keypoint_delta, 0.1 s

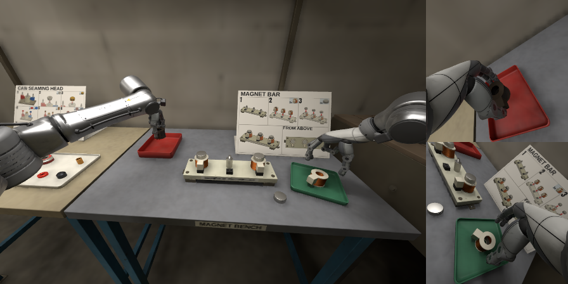R 375 308 405, 0 100 -1, -48 1 88, 82, tips 11 1 134, 26 100 135, 7 100 135, -11 43 71. L -253 296 638, 0 100 0, 5 0 -100, 64, tips 12 -10 134, 25 -90 135, 6 -91 135, -11 -46 60. Camera 395, 0 48 88, 100 0 0

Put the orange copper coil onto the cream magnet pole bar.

R500500500501500499501499499t500500500i500500500m500500500r500500499 L497510502498501516500500486t502470495i498517498m500515497r500501500
